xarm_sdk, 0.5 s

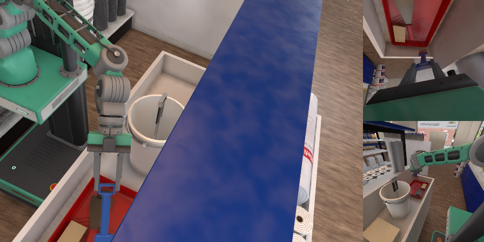R 369 580 272, 64 31 -70, -44 90 0, 43. Camera 688 773 1019, -65 -10 -76, -36 91 19
arm.set_servo_cartesian([369.2, 579.9, 271.8, -179.7, 45.8, -153.7])
arm.set_gripper_position(335)

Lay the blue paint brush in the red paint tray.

arm.set_servo_cartesian([367.9, 580.1, 225.4, -179.8, 45.9, -153.8])
arm.set_gripper_position(260)
